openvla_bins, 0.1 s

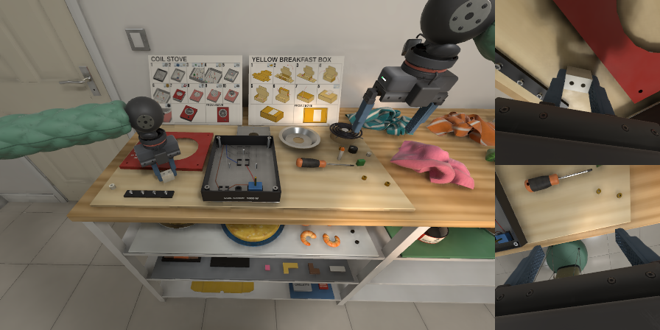R 305 -86 438, 0 65 76, 100 1 -1, 110. L -260 30 634, 0 75 66, 84 -36 41, 35. Base. Camera 474, 0 -75 -66

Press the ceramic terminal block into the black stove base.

128 128 128 128 128 128 255 128 128 128 128 128 128 1 128 128 128
